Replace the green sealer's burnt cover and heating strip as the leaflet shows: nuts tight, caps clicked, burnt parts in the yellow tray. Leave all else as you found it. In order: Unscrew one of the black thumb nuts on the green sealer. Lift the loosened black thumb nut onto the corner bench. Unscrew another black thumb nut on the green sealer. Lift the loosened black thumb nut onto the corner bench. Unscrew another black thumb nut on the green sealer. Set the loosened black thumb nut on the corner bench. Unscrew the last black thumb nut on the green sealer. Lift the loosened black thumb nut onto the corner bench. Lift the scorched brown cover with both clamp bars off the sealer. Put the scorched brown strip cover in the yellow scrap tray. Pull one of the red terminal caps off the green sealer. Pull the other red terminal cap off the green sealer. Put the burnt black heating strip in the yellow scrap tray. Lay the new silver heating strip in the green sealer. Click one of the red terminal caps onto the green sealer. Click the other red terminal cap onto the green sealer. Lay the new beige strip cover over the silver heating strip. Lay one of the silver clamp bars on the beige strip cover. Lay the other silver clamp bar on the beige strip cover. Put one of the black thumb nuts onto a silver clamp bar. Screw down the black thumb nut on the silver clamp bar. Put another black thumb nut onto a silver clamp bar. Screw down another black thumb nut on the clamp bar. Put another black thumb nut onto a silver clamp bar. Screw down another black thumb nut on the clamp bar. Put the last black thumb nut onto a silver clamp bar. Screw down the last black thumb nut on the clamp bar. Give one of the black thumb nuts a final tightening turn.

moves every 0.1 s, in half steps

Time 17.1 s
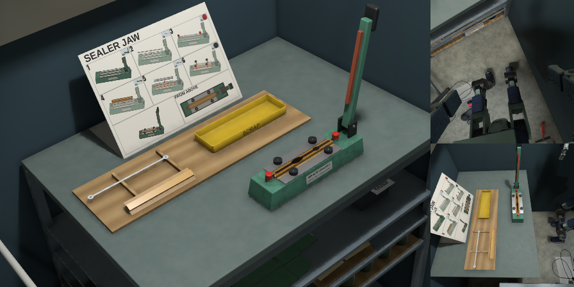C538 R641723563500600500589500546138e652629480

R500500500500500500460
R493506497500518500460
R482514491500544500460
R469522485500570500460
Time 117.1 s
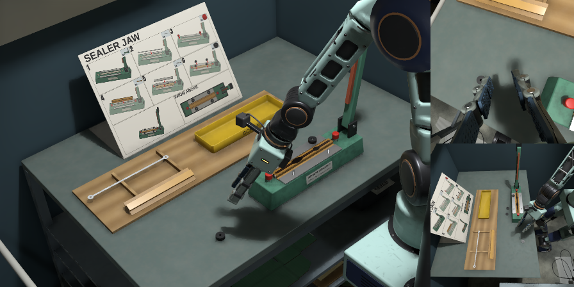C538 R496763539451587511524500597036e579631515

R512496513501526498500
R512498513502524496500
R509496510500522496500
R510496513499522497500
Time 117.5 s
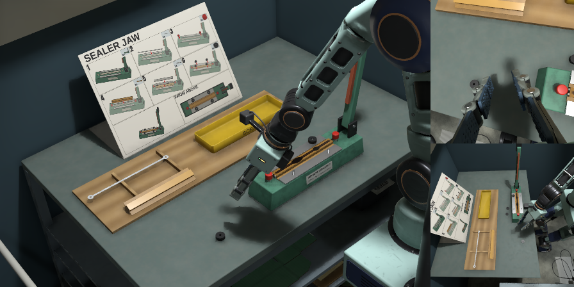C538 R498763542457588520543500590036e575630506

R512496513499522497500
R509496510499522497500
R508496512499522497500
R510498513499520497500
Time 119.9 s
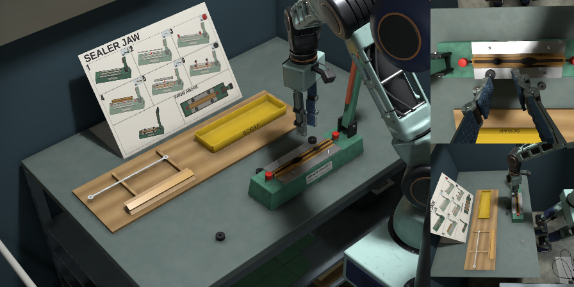C538 R539755588504600497440500420036e551640517

R522530526507552505500
R512530513504528502500
R505518504502510501500
hold
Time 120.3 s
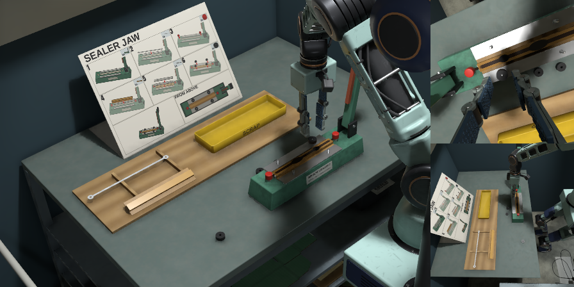C538 R543761593500600499416500446036e548642520

hold
hold
R499518502
R499534502
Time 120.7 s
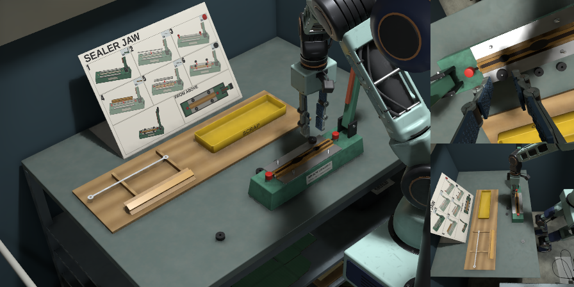C538 R543762593500600500416500446036e548643521

R499538502
R500526500
R501514498
hold
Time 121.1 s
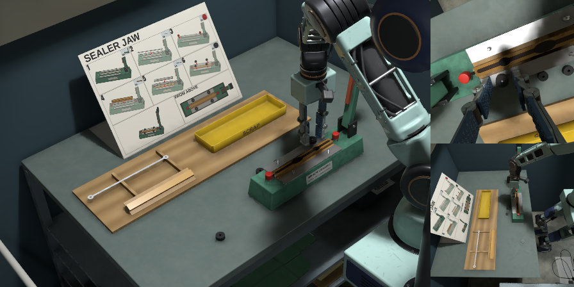C538 R543768593500600500416500446036e546645523

hold
R500498500500500500475
hold
hold
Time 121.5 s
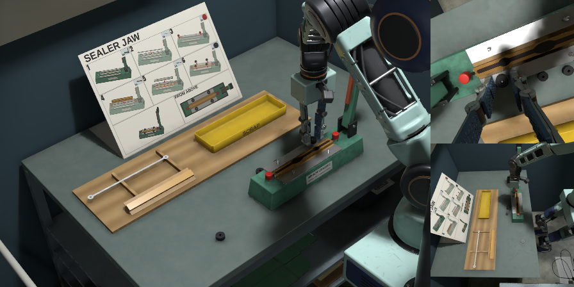C538 R543768593500600500416500446022e546645523

hold
hold
hold
hold
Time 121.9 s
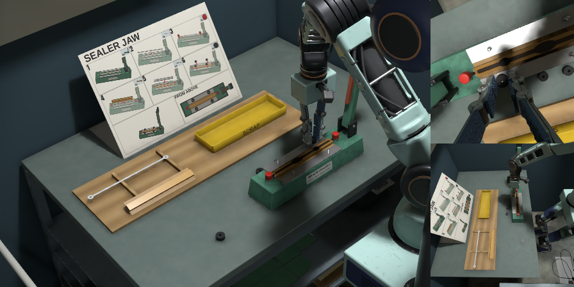C538 R543768593500600500416500446020e546645523

hold
R499500502500452500500
R499500502500404500500
R500500500500388500500
